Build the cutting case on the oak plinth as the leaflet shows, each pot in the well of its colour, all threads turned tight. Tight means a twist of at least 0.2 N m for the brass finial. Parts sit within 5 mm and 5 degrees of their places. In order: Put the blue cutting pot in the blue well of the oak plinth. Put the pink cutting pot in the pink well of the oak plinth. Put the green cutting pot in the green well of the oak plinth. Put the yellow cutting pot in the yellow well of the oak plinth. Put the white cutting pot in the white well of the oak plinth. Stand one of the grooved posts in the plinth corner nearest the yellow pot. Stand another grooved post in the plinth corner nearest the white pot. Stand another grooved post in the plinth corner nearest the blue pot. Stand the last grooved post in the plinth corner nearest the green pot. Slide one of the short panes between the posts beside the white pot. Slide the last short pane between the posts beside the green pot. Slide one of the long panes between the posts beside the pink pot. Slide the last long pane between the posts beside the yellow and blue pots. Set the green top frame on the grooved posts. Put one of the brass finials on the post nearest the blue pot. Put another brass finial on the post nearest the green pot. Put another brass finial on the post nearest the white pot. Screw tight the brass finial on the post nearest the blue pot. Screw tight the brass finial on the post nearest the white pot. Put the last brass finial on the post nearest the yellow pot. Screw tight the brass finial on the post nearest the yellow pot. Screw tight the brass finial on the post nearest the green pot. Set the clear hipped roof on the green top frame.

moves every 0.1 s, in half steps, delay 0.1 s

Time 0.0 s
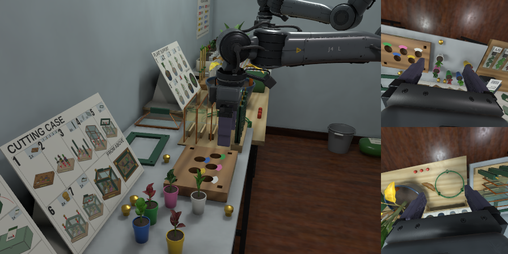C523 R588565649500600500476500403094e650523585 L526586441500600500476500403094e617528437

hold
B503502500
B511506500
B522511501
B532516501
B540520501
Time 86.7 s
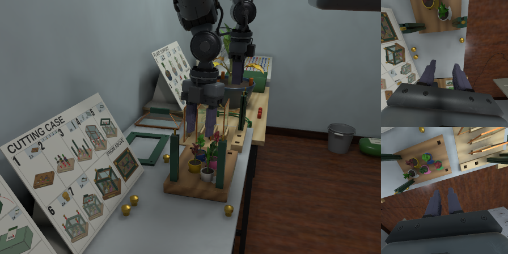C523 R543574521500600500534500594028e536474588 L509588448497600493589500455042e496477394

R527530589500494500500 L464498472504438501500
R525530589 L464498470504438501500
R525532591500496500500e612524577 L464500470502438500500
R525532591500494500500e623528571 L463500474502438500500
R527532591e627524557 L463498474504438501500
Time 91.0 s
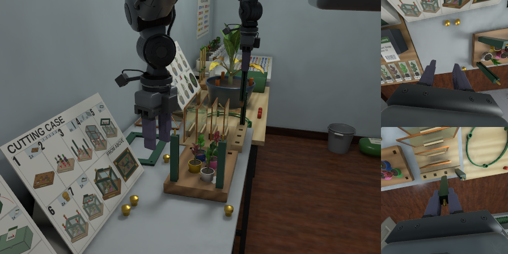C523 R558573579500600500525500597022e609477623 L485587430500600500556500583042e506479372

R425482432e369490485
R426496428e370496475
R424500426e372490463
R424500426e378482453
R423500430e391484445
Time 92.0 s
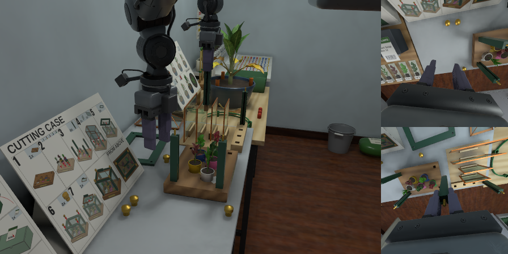C523 R517568541501600500525500597022e547470600 L485587430500600500556500583042e506479372

R458558459
R482588485e480560473
R500604498e494574485
R504598501
R500576502
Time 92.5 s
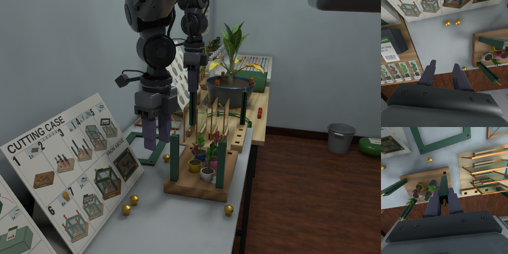C523 R507586531501600500524500597022e537481588 L485588430500600500556500583042e506479372

R502554502
R502526502
hold
hold
hold
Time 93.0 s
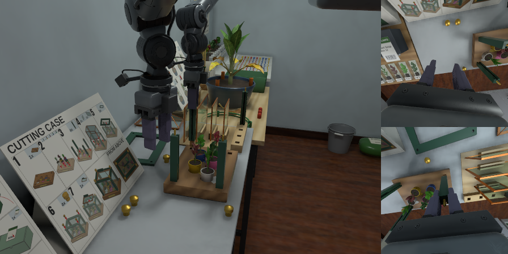C523 R507599531501600499524500597022e537489585 L485587430500600500556500583042e506479372

hold
R500504502
R500508502
R502510500
R500510500
R500510502
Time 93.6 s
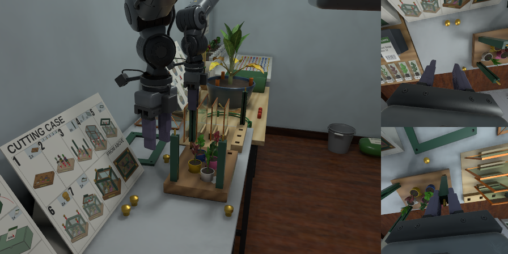C523 R507600531501600499524500597022e537490585 L485587430500600500556500583042e506479372

R500510502
R500510500
R500510500
R500510500502500500500
R500510500
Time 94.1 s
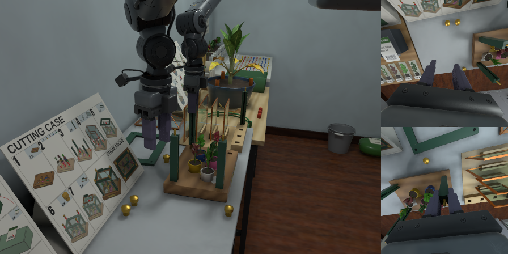C523 R507603532501600499524501597022e537492584 L485587430500600500556500583042e506479372

R500510502
R500510502
R502510502
R502510500
R500510500
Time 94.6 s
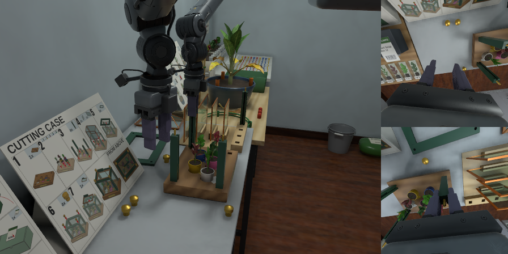C523 R507606532500600499524500597022e537493584 L485587430500600500556500583042e506479372

R500508500
R500504502
R500502502
hold
hold
R500500500
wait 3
R500500500500500500519
hold
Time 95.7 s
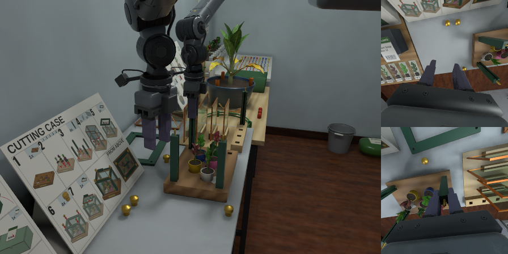C523 R507607531501600500524500597022e537494583 L485587430500600500556500583042e506479372

hold
hold
hold
hold
R500494500
R500478502
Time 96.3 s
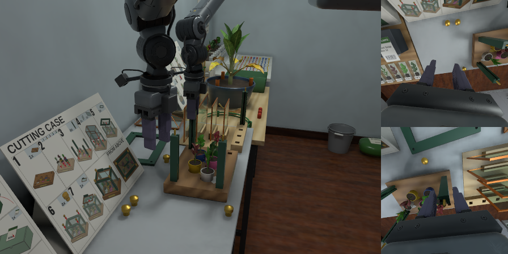C523 R507607531501600500524500597041e537494583 L485587430500600500556500583042e506479372

R501454504
R505428507
R515424518502500500500
R540456546
R560488570
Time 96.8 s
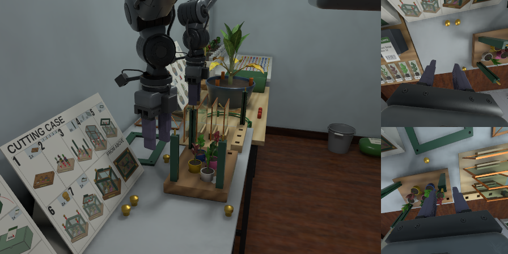C523 R509593534500600500524500597041e539486589 L484587430500600500556500583042e506479372

R569502579e566484572
R567504579
R567504577
R567506577
R567504577
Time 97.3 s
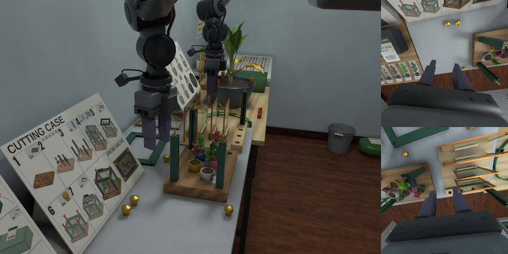C523 R527592554500600500524500597041e557482608 L484587430500600500556500583042e506479372

R567504577
R567504577
R567506577e616500537
R565504578e615498527
R567504579e614492519
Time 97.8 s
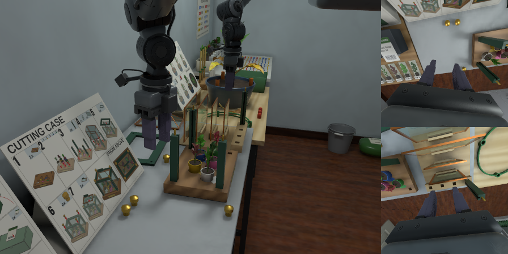C523 R545593576500600500524500597041e586481621 L485587430500600500556500583042e506479372

R566504574
R561504568
R545504553
R528502532
R510500514
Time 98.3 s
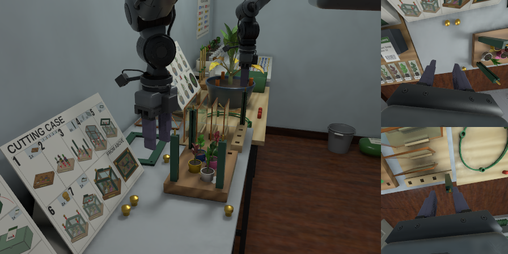C523 R562594595500600500524500597041e613479623 L485587430500600500556500583042e506479372

R502500502
hold
hold
R502514500500502500500
R502532502
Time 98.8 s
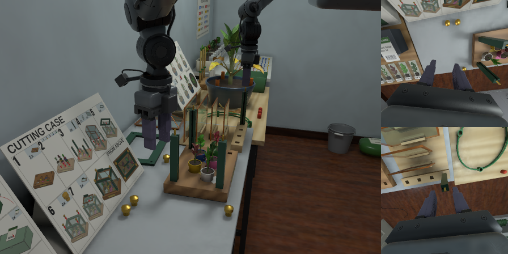C523 R563594597500600500524500597041e615478623 L485587430500600500556500583042e506479372

R500546500500502500500
R500552500
R500546500
R500534500
R500518500e494510499
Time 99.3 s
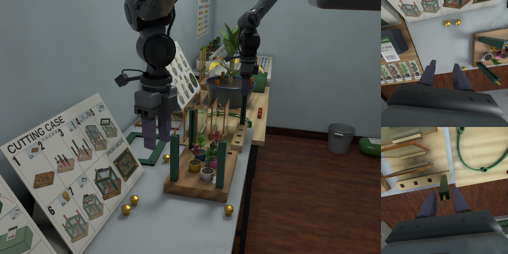C523 R564606597501600500525500597041e608482623 L485587430500600500556500583042e506479372

R500506500e506504501
hold
R498500500500500500460
R498500500
hold
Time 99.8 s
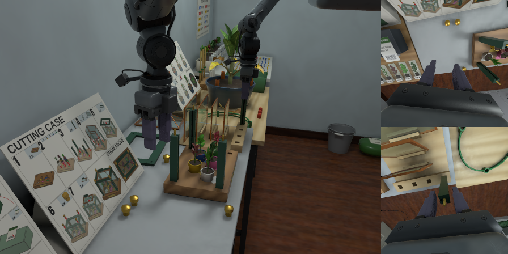C523 R564609597500600500525500597041e607483623 L485587430500600500556500583042e506479372

hold
hold
hold
hold
hold
hold
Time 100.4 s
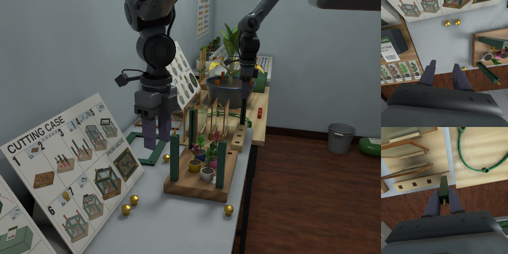C523 R563608597500600500525500597022e607483623 L485587430500600500556500583042e506479372

hold
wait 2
R500482500
R500458500500502500500
R500434500500510500500
R500416500500520500500
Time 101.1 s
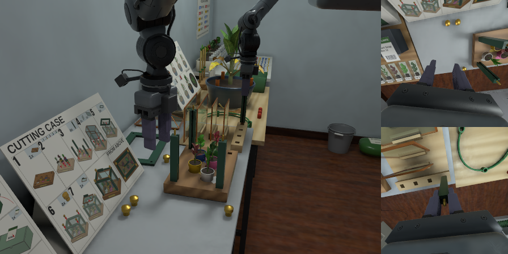C523 R564604597500600500526500597022e610482623 L485587430500600500556500583042e506479372

R500402498500530500500
R498400490498538500500
R489414464498544500500
R479436436500548498500
R472466413500546498500
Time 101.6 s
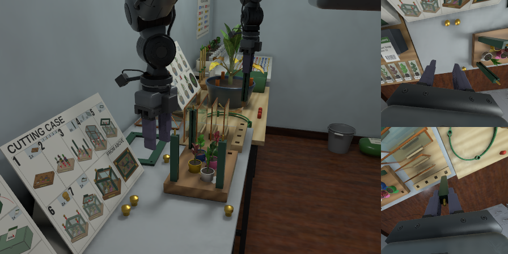C523 R563579593499600500554501584022e622476622 L485587430500600500556500583042e506479372

R468488400500542500500
R469498394500540500500e378514502
R467500396498538500500
R467500398498538500500
R469502394498540498500e354510462
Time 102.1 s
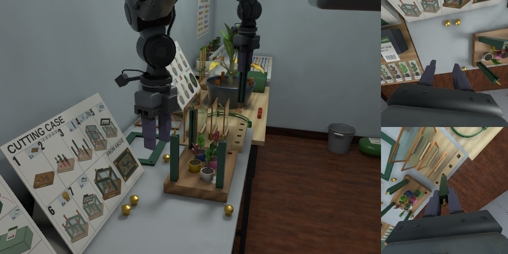C523 R554574567500600500583500556022e594479622 L485587430500600500556500583042e506479372

R469500394500540500500e347498443
R469498398500540500500e355486430
R469500396498540500500e365482415
R468504400498540500500e382484408
R474526413500542500500e410514414
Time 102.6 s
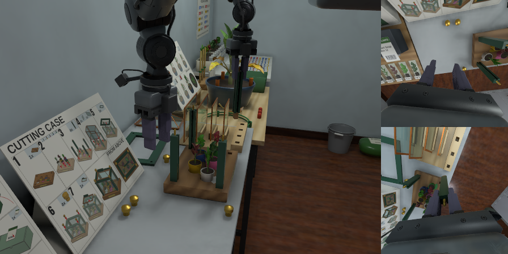C523 R546575538500600500598500522022e553478605 L485587430500600500556500583042e506479372

R480554432500546500500e442546431
R490580460498544500500e480568461
R496592489498538500500e510576489
R502580502500526502500e518566499
R502554502500512502500
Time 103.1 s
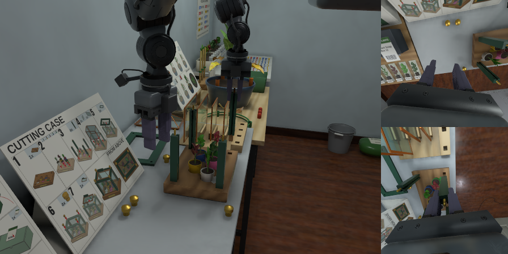C523 R541591523501600499598499482022e540491590 L484587430500600500556500583042e506479372

R500526502500504500500
R499508504
hold
hold
R500500500
R500504500
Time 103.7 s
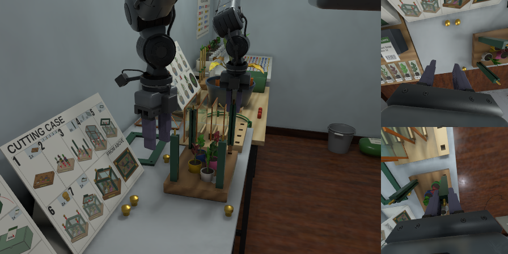C523 R541599523500600500597500476022e542497590 L485587430500600500556500583042e506479372

R500508500
R500510498500502500500
R502510498
R502508500
R500508502
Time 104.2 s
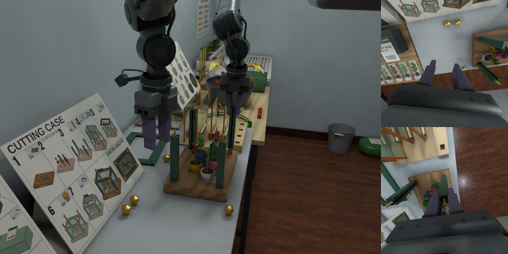C523 R541601523500600500597500475022e542498589 L485587430500600500556500583042e506479372

R498510502
R500510500
R500510498
R500510500
R500510500
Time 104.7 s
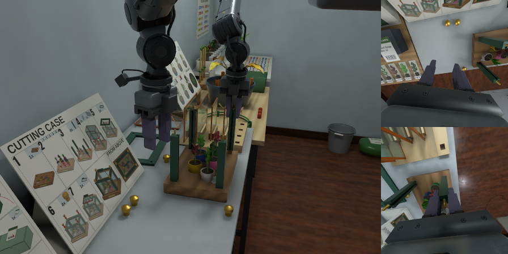C523 R541604523500600500597500475022e543500589 L485587430500600500556500583042e506479372

R500510500
R500510500
R500510500
R500508500
R500508500
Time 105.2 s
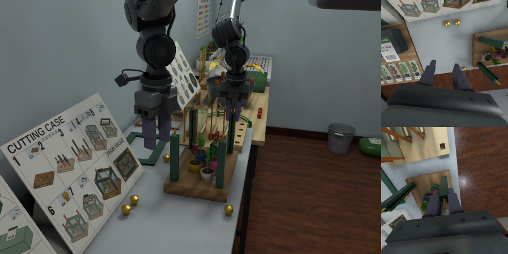C523 R541607523500600500597500475022e543502588 L485587430500600500556500583042e506479372

hold
hold
R500502500500500500519
hold
hold
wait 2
